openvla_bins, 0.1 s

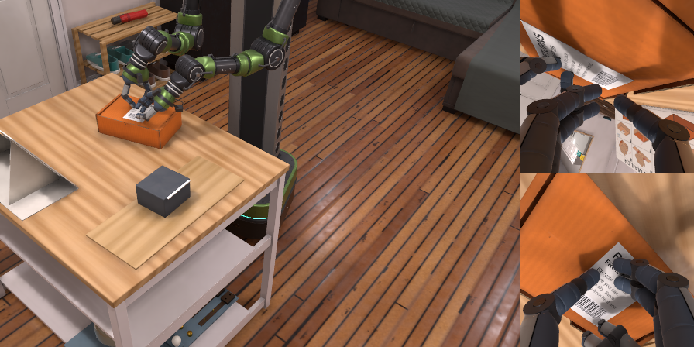R -435 -252 1791, -7 78 62, 85 -28 44, 14, tips 0 -17 145, 12 15 146, -12 14 146. L -411 -213 1721, -80 32 52, -3 83 -55, 14, tips 0 16 146, 12 -14 146, -12 -15 147. Base. Camera 1051, 6 -78 -63

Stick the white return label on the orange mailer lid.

130 126 127 129 132 132 85 128 128 128 128 129 127 128 129 127 139 122 120 128 128 128 29 128 128 128 128 128 128 128 128 128 128 128 128
